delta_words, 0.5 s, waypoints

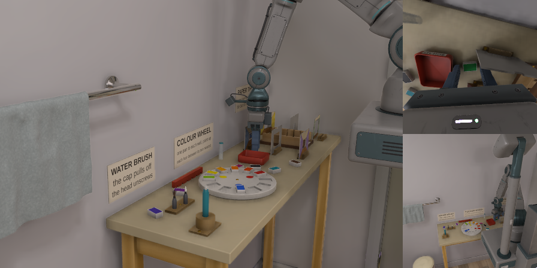R 177 378 1319, 0 100 0, 21 0 98, 43. Base. Camera 402, 0 25 97, 100 -1 0

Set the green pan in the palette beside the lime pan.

R down 6 tipaway 0 close 16 B500500500
